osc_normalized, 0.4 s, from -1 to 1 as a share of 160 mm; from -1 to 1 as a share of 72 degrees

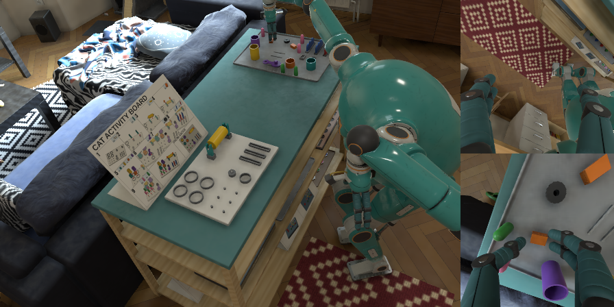R 301 -802 838, 0 0 -100, 4 100 0, 36, tips 0 -27 145, 12 26 147, -12 27 146. L 241 378 1007, 0 0 -100, 0 -100 0, 126, tips 0 75 145, 12 -74 147, -12 -74 147. Base. Camera 495 1008 1923, 5 -69 -72, -99 8 -14

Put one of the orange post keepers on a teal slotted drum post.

[-0.002, -0.002, -0.081, 0.000, 0.000, 0.000, 0.42, 0.000, -0.018, 0.005, 0.000, 0.019, 0.002, 0.000, 0.011, 0.005, 0.000, 0.000, 0.000, 0.000, 0.000, 0.000, -1.00, 0.000, 0.000, 0.000, 0.000, 0.000, 0.000, 0.000, 0.000, 0.000, 0.000, 0.000, 0.000]
